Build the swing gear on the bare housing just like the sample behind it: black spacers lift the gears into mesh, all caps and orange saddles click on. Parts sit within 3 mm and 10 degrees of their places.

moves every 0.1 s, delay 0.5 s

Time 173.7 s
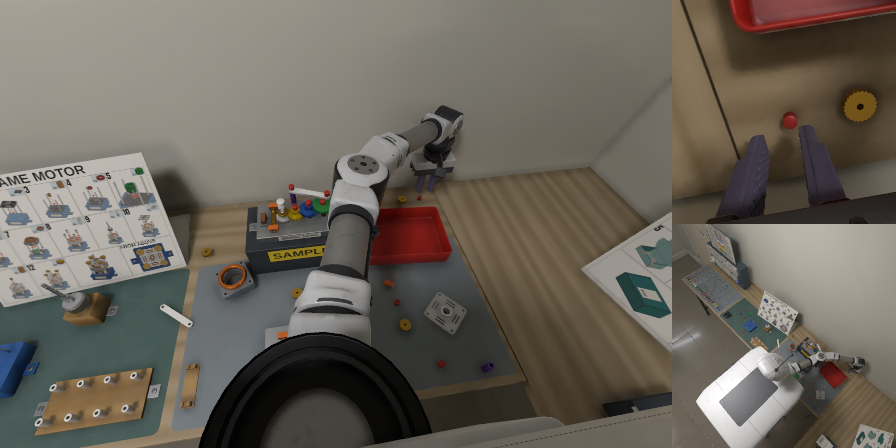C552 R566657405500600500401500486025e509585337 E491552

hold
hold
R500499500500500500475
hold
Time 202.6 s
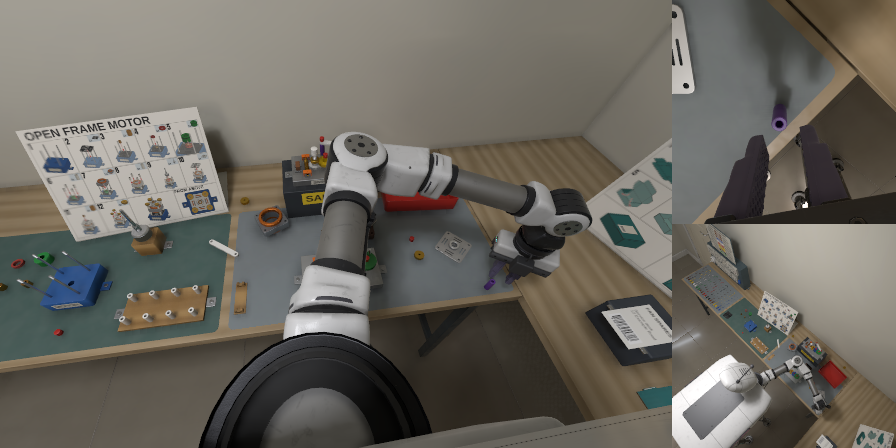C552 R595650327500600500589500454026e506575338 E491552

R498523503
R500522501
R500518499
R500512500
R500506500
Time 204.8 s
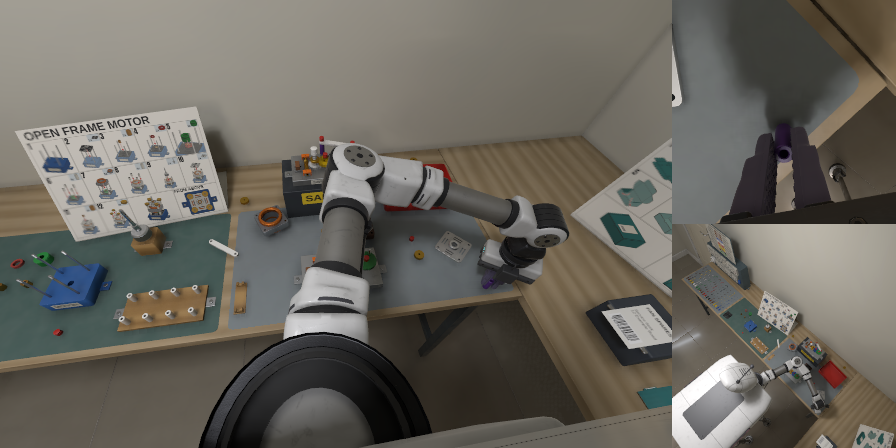C552 R591660329500600500590500456013e505581337 E491552

R439480514500487500500
R439481513500487500500
R438482513500486501500e441489474
R438484513499486501500e443491470
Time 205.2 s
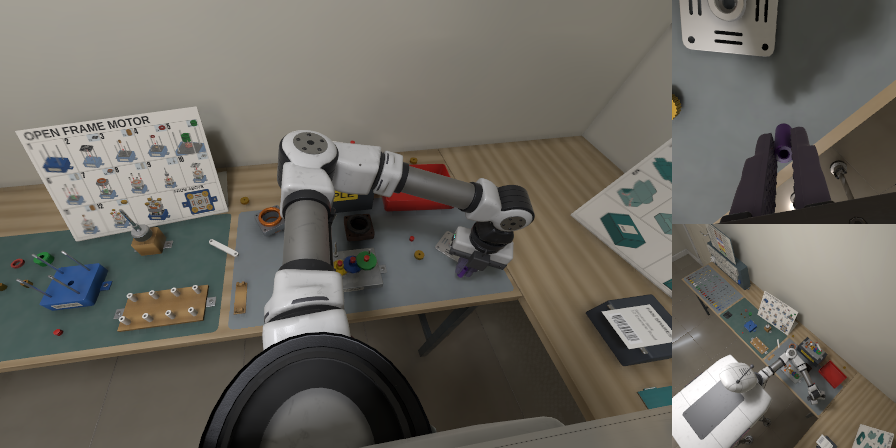C552 R573651332500600501594500465013e487575338 E491552

R438486514499486501500
R438488514500487500500
R438490514500488500500
R439492513500490501500
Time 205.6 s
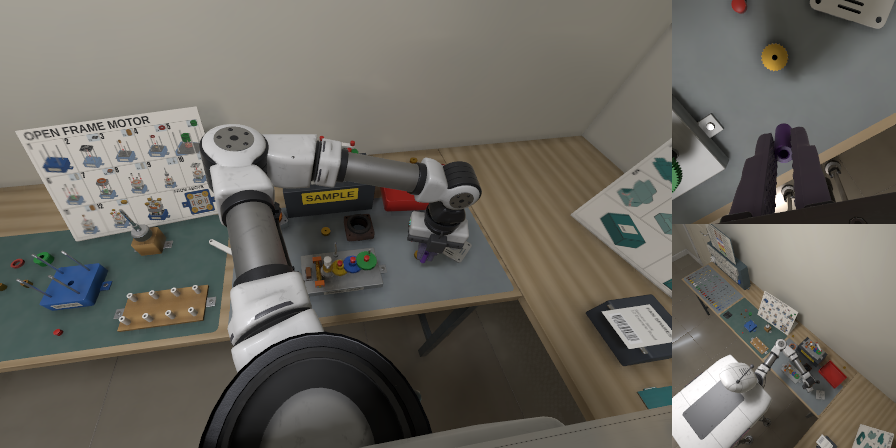C552 R548643337501600500598499482013e462568331 E491552

R444495513500491501500
R456497510500493501500
R468498507500496500500
R481499504500498500500
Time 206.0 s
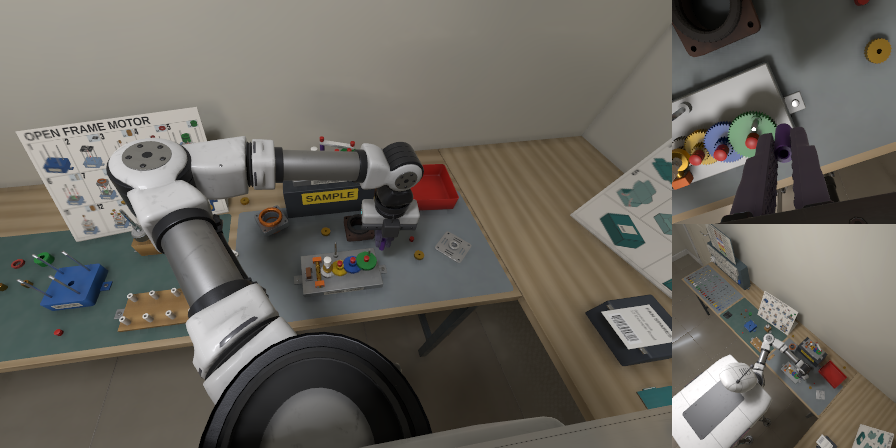C552 R523638343501600500600499501012e440564317 E491552

R490499502
hold
hold
hold
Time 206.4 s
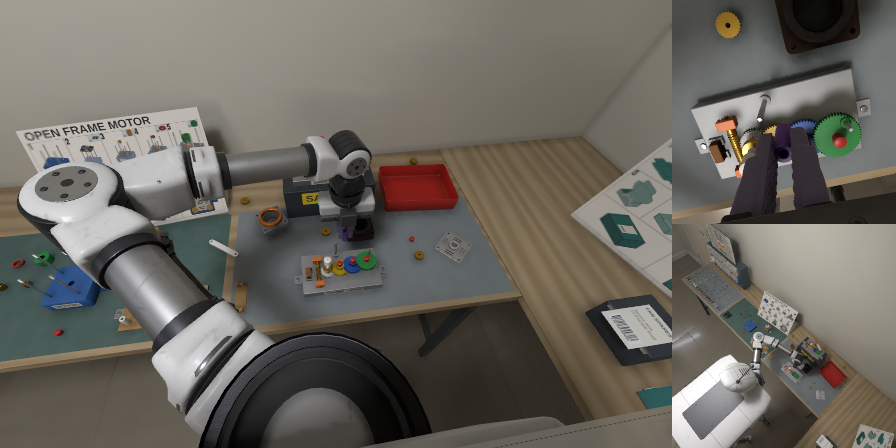C552 R502636347500600500599500513012e426562303 E491552

R499509500
R499518500
R500518500
R500513500
R500514500
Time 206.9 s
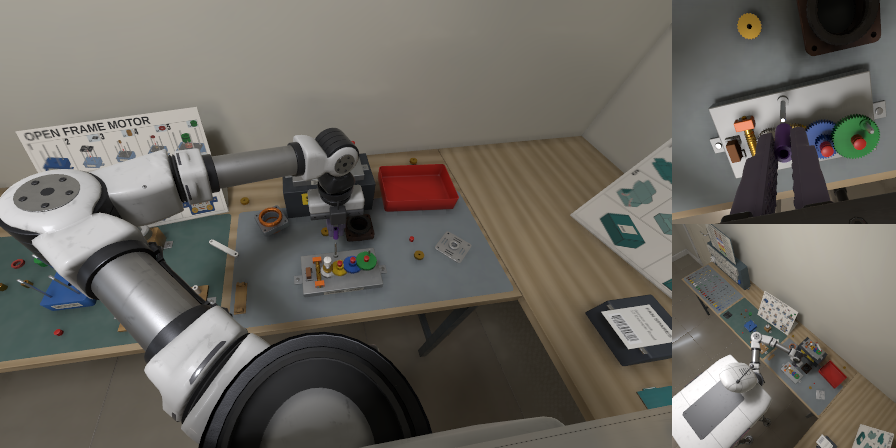C552 R498635348500600500599500514012e424562299 E491552

R500519500
R500524500
R500525500
R500521500
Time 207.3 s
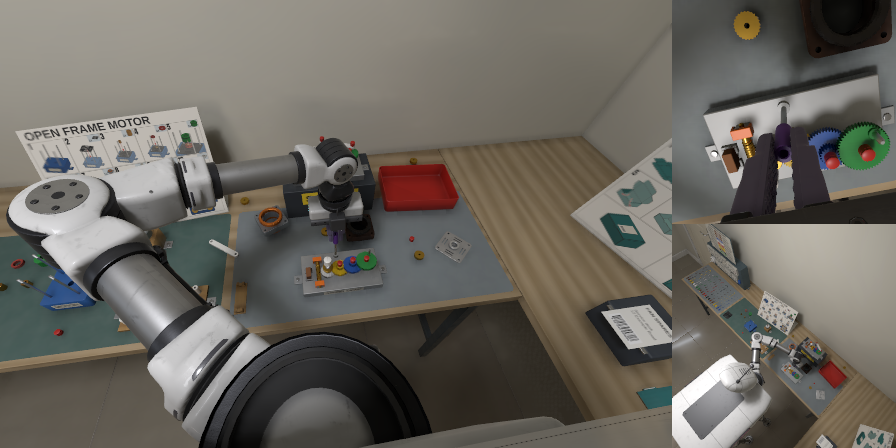C552 R498641348500600500599500514012e424564299 E491552

R500515500
R500508500
R500503500
hold
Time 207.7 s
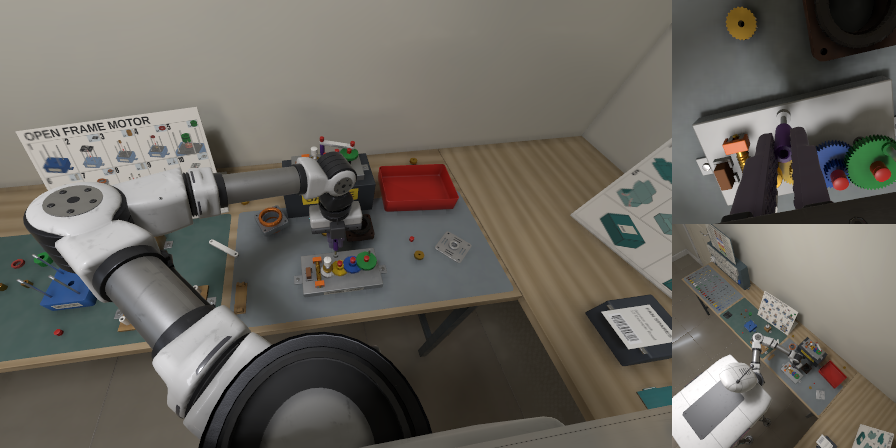C552 R498649347500600500599500514012e424568300 E491552

hold
R500501500500500500510
R500501500500500500507
hold
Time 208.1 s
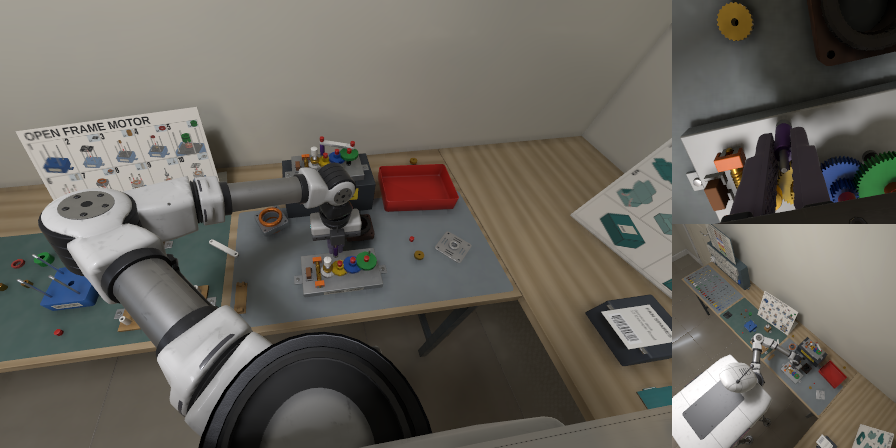C552 R498654348500600500599500514012e424571301 E491552

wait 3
R500493500
R500481500
R498465500
R496452500500499500500e495478490
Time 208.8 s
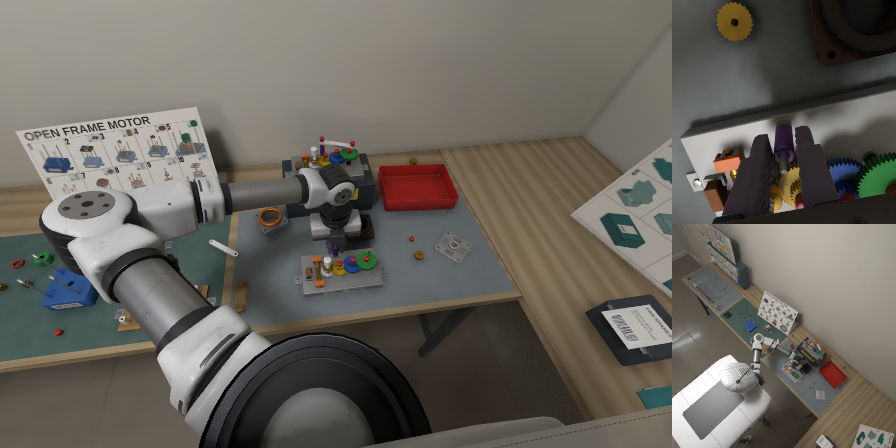C552 R498654348500600500599500514019e424571301 E491552

R484454502500496500500
R463468505500491500500
R445486508500485500503
R436501509499480500500
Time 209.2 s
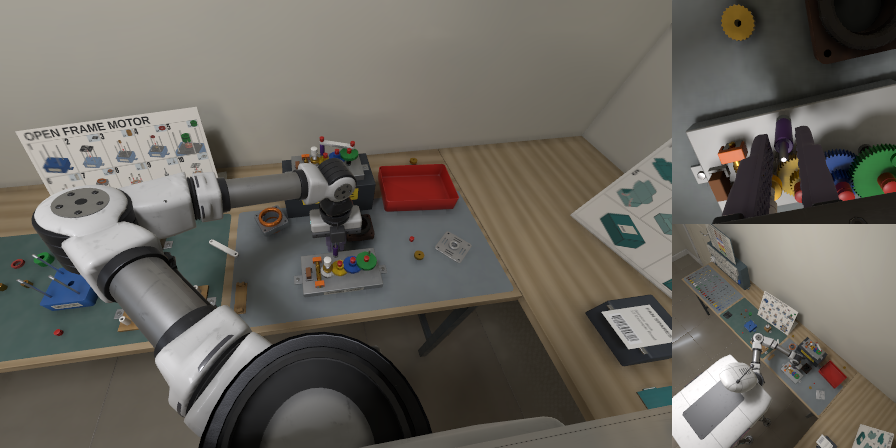C552 R498650347500600500599500514019e424569301 E491552

R435509509499478500505
R434512509500476500500
R434512509500474500500
R434512509500473501500
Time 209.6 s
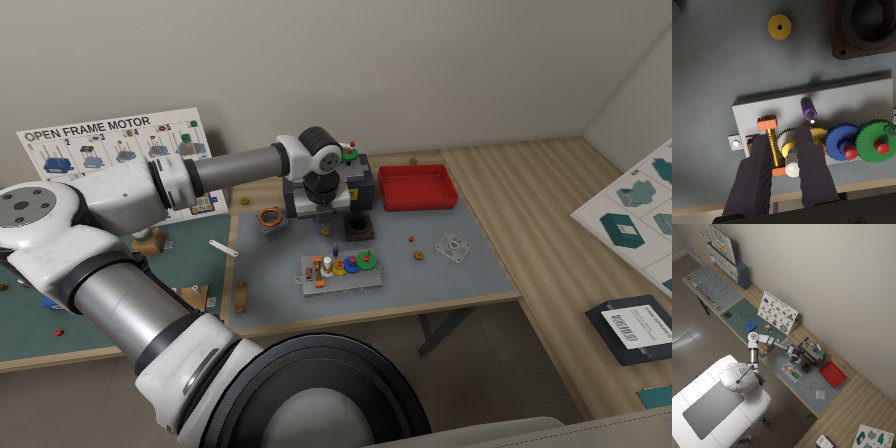C552 R488634349500600500598500522019e420562294 E491552

R436514509500474501500e493511482
R436517509500476501500
R437520509500478500500
R439521509501481500500
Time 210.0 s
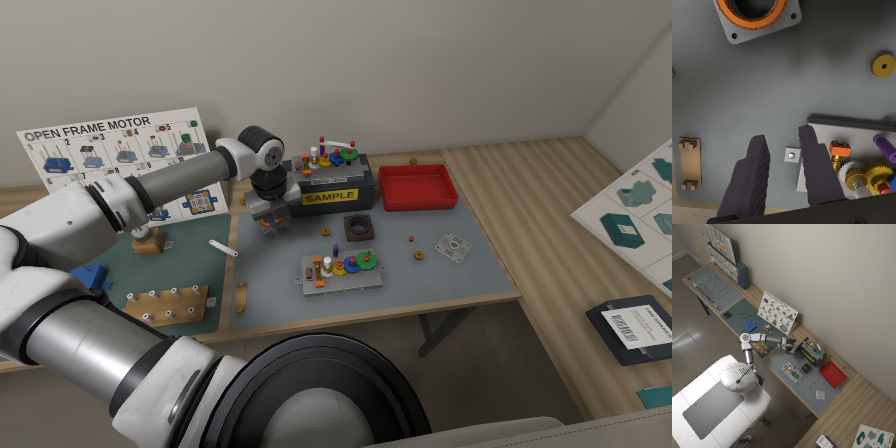C552 R462637352500600500586500551024e413562279 E491552

R449523507501486501500
R465524505500492501500
R481521503500496501500
R492514502
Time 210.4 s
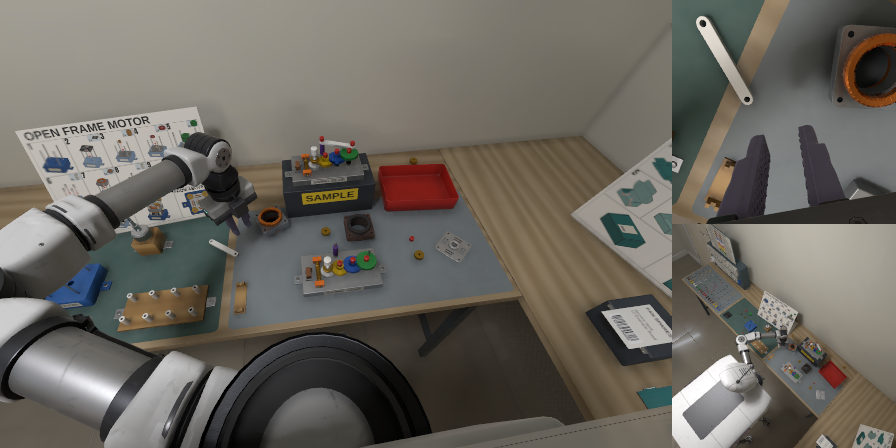C552 R436643355500600499562500578024e410566271 E491552

R498507500
R500502500
hold
hold
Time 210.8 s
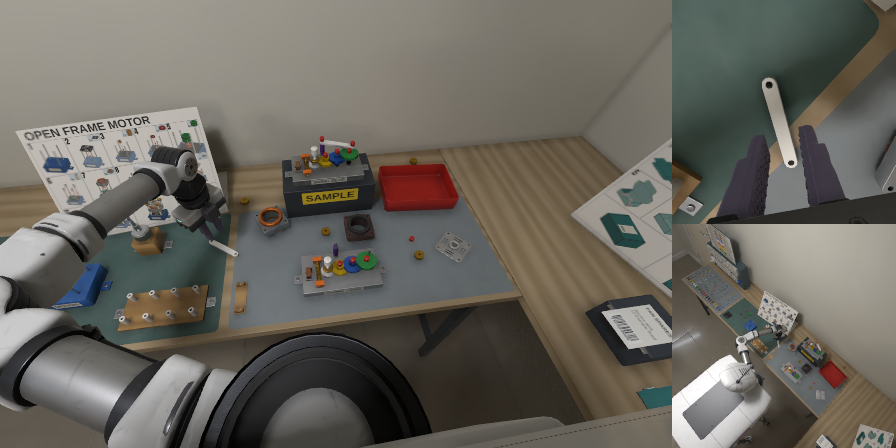C552 R418652358500600499548501588024e409572270 E491552

R505507497
R509514494
R510520493
R507520494
R505517496
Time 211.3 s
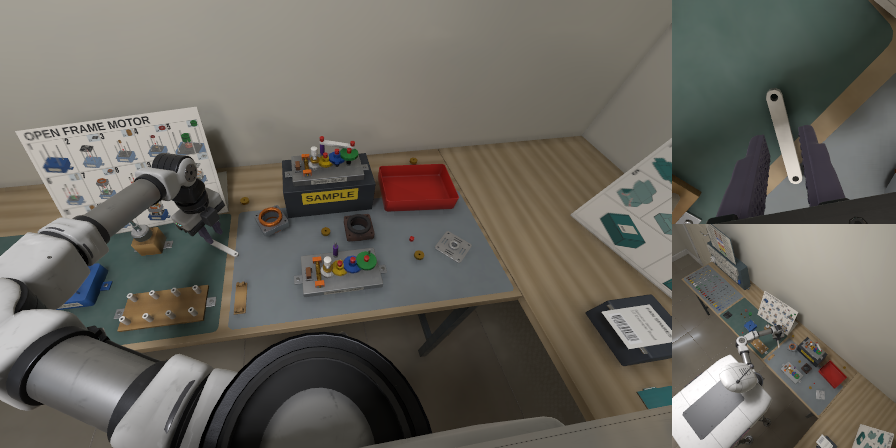C552 R416655358500600500547500588024e409574271 E491552

R502512498
R500506500
hold
hold
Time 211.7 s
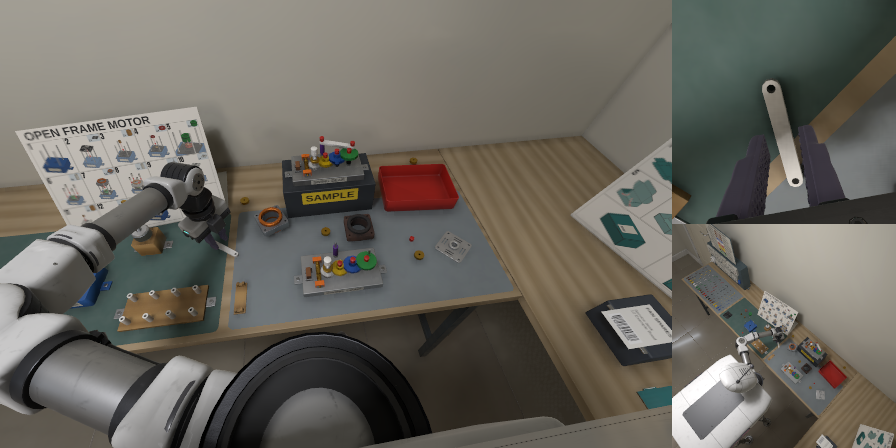C552 R420662355499600500547500588024e409577270 E491552

R500500500500500499476
hold
hold
hold
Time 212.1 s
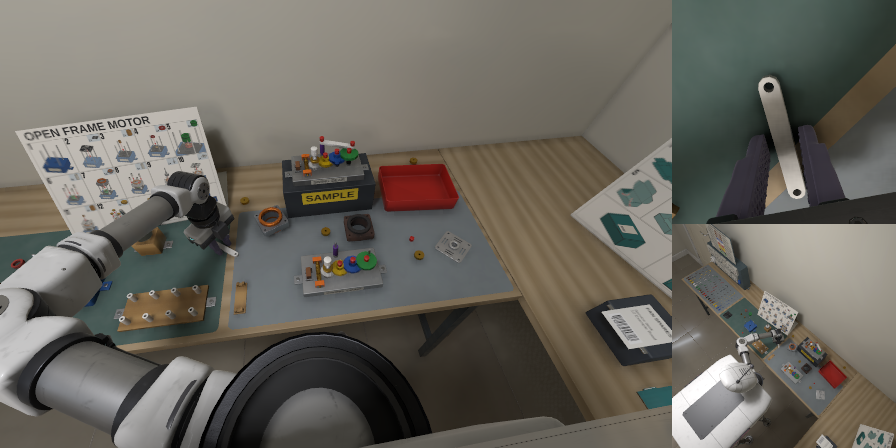C552 R420665355499600500547500588024e409578270 E491552

hold
hold
hold
hold
R512494499500499500500
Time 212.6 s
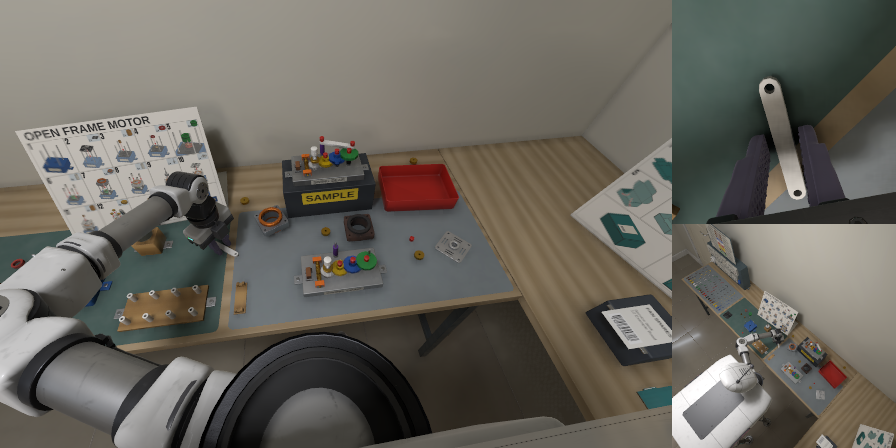C552 R420665355500600500547500588020e409578270 E491552

R525488498
R540480497500498501500
R550477496500497500500
R558475496500496500500e503488510
R561475495499495500500
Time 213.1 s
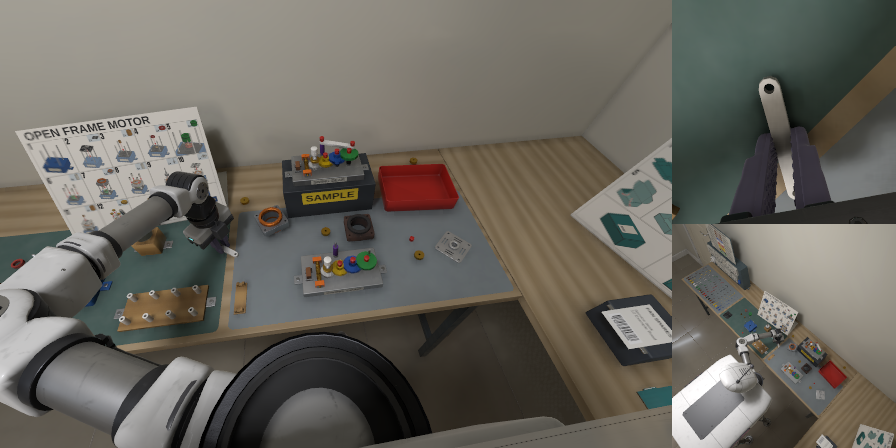C552 R420665355500600500547500588013e409578270 E491552

R564476495499494500500
R565478495500494499500
R565479495500494499500
R565480495500494500500
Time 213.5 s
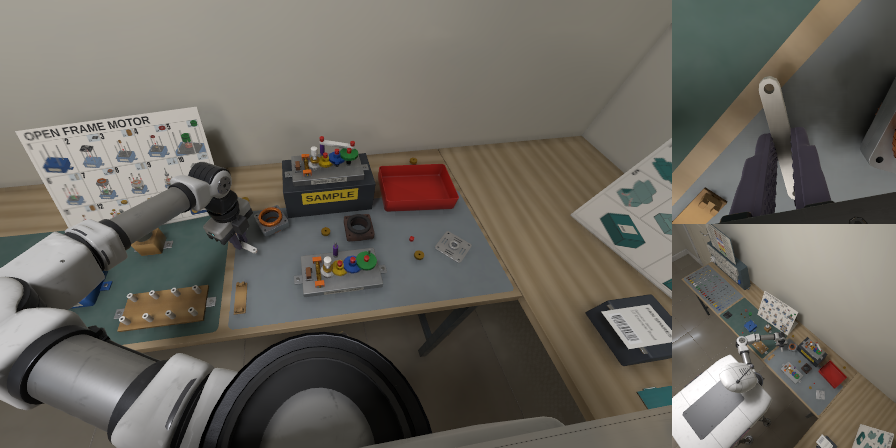C552 R437657354500600500544500590013e409574271 E491552

R566483494499493500500
R567487494500494499500
R565491495500495499500e526500541
R561494496500496500500e527501540
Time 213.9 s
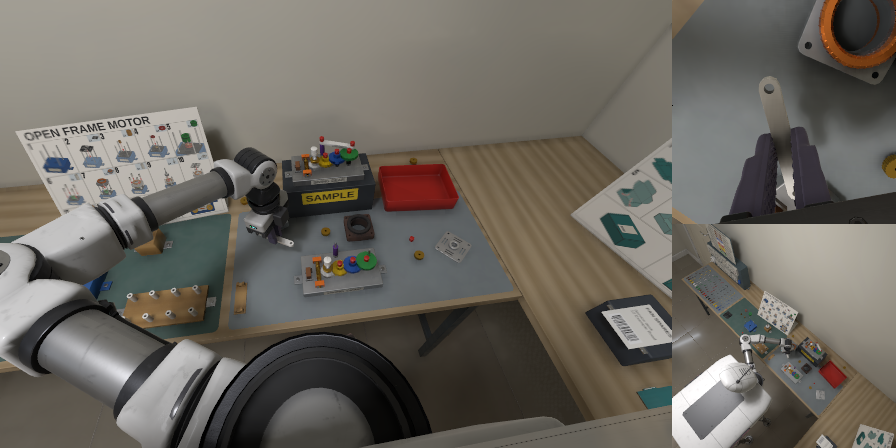C552 R463648352500600501537500593013e412569278 E491552

R549496496499496500500e524502533
R536497497
R522499498
R512500499
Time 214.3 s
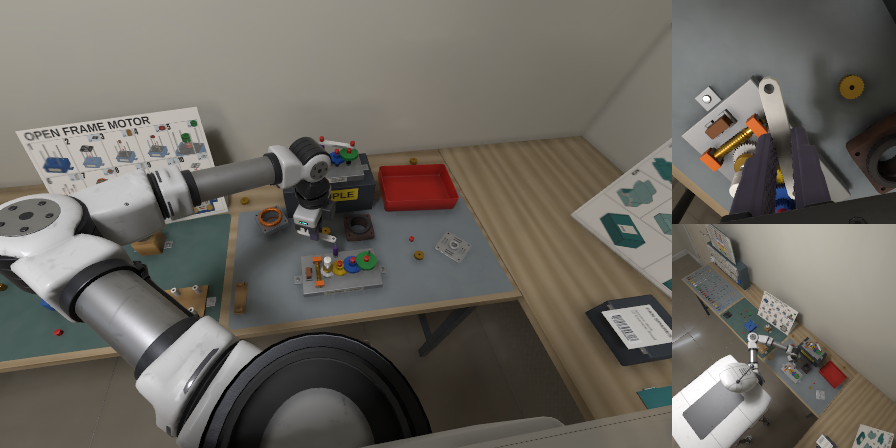C552 R489641350500600500528500596013e419565293 E491552

hold
R501499500
hold
R500500500
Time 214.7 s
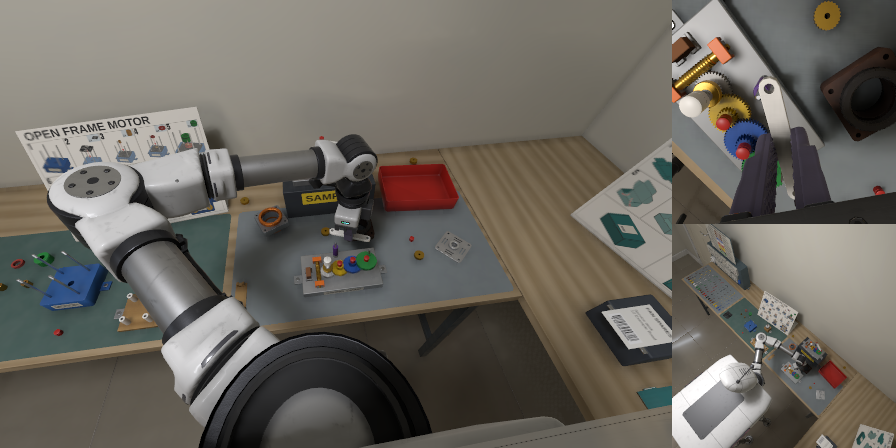C552 R508640349499600500524500597013e429565306 E491552

hold
hold
hold
R498505495500499500500
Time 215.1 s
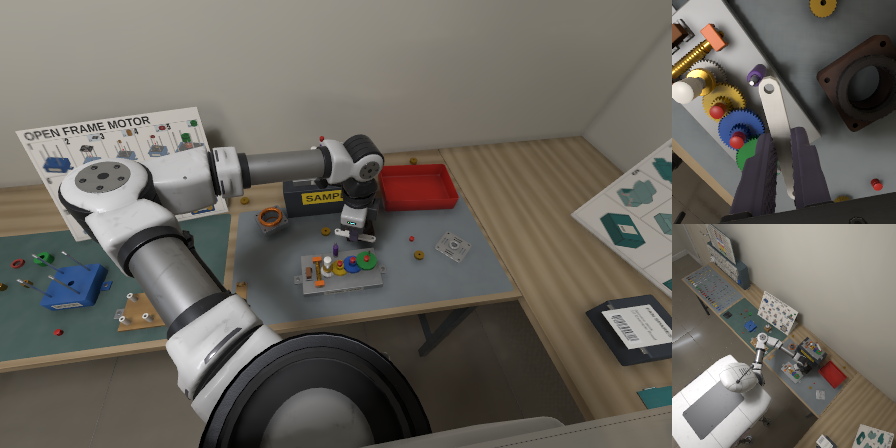C552 R510639349500600500524500597013e431565308 E491552

R496509490
R496512490
R497510493501499500500
R499507497
R500502499500500500500
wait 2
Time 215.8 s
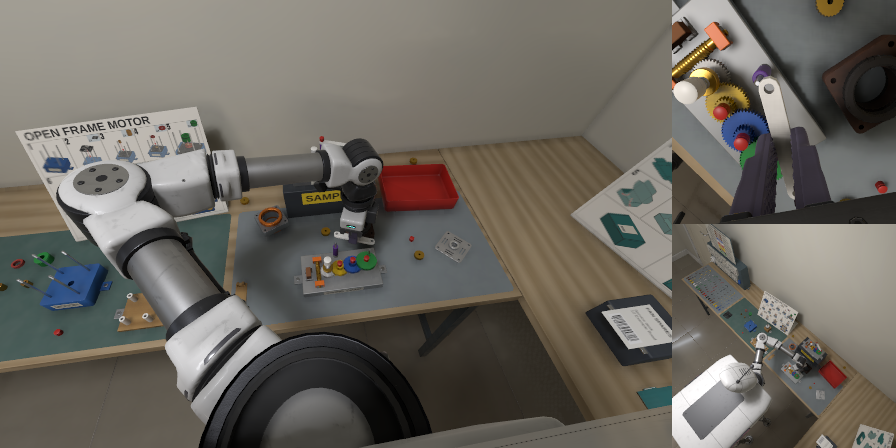C552 R509641347500600500524500597013e430566307 E491552

hold
R500504500
R500507500
R500512500
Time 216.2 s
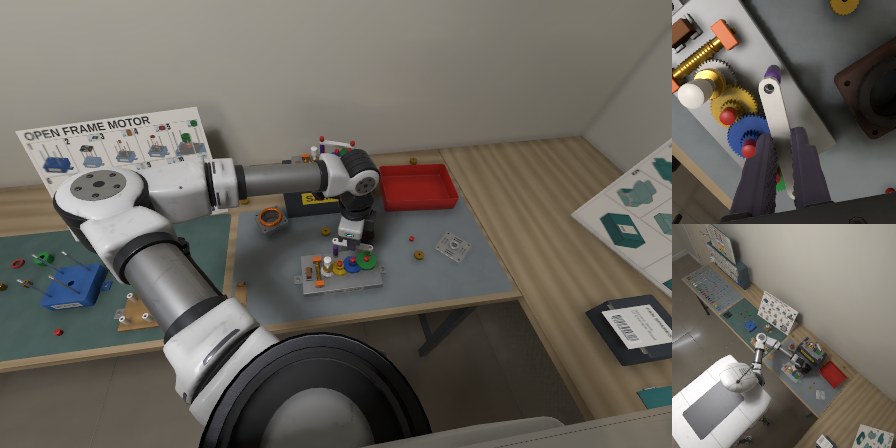C552 R508644345500600500523500597013e429567307 E491552

R500513500
R500510500
hold
hold
hold
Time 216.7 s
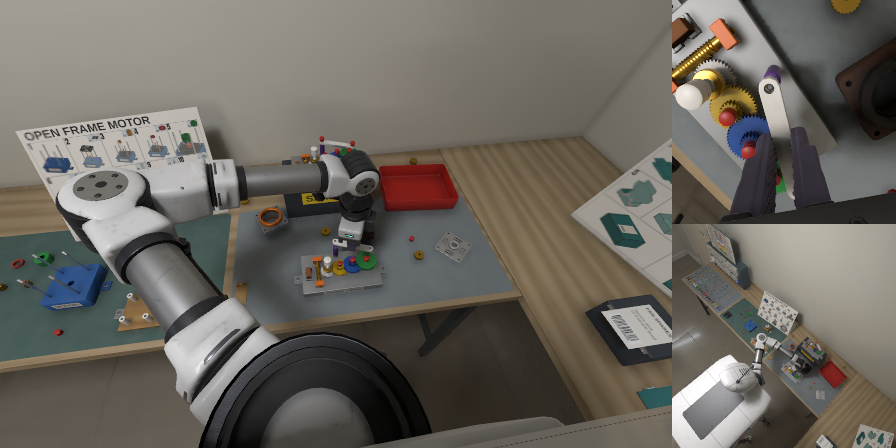C552 R509645345500600500523500597013e429568307 E491552

R499500500500500500510
R499500500500500500506
hold
hold
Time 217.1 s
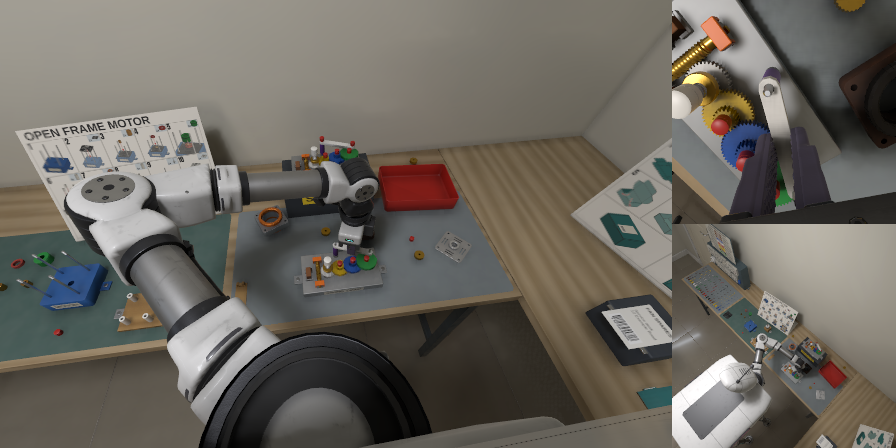C552 R509649345500600500523500597013e429570307 E491552

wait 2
R499493500
R497481499
R485473496
R469471491
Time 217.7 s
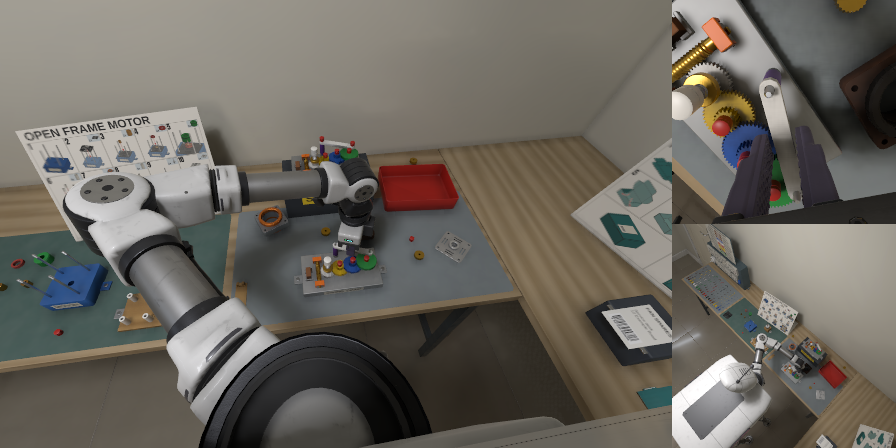C552 R508649345500600500523500597019e429570307 E491552

R452478487
R442488484
R437498483
R435503483e473502437
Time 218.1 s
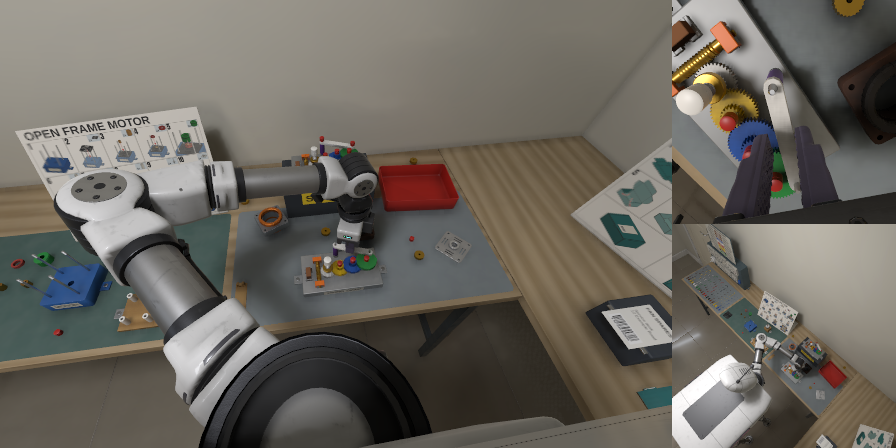C552 R507644345500600500523500597019e428568306 E491552

R435504483500499500503
R436504483
R436505483
R436505483
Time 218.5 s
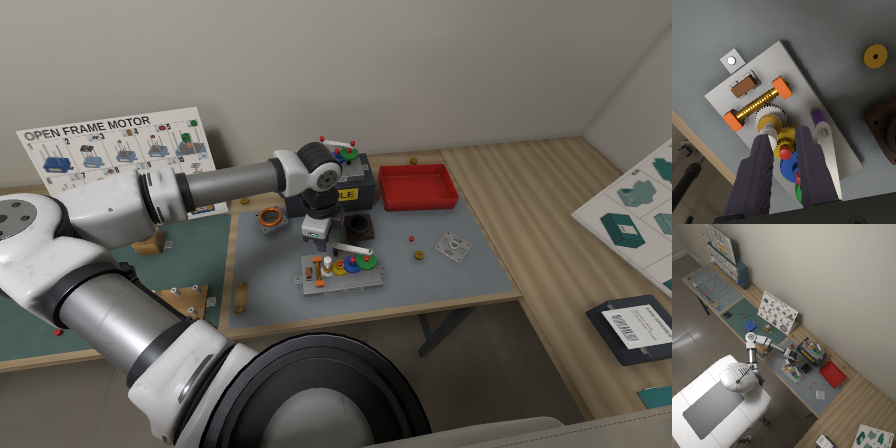C552 R488637339500600500523500597019e418562290 E491552

R436504483
R436504483
R436504483
R436505483
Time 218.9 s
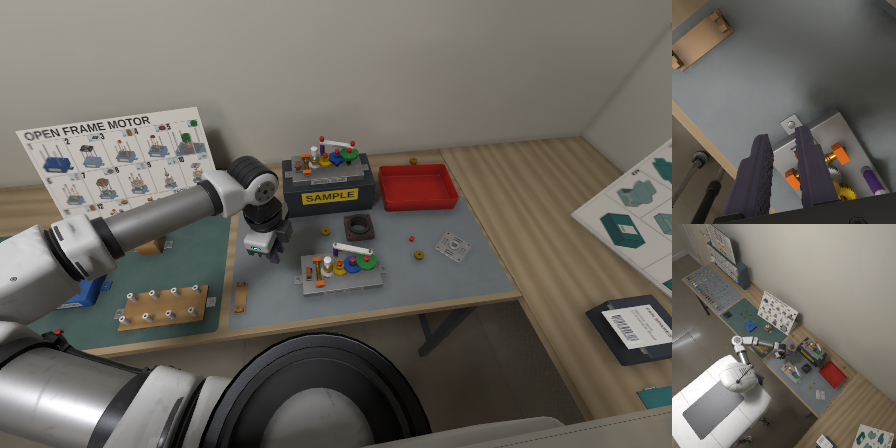C552 R462638332501600500522499598022e409562264 E491552

R436504483500499501503e503507468
R436504483e503508474
R436504483e503506481
R436505483
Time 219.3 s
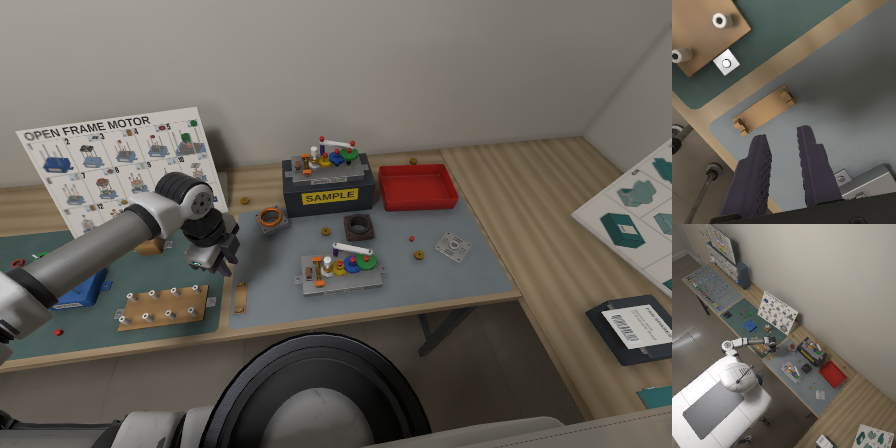C552 R436640325501600500522500598022e407563243 E491552

R436505483
R436504483
R436504483
R436504483
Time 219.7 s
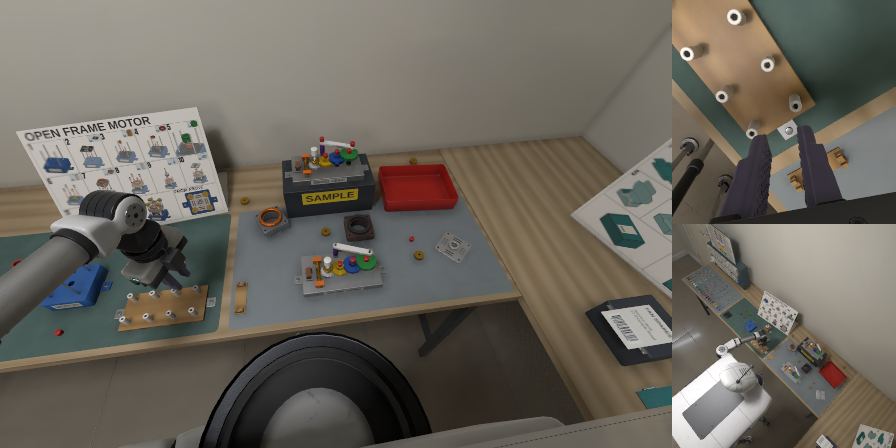C552 R410642318500600500521500598022e409565230 E491552

R436504483
R436504483500499501500
R438507484
R441513486
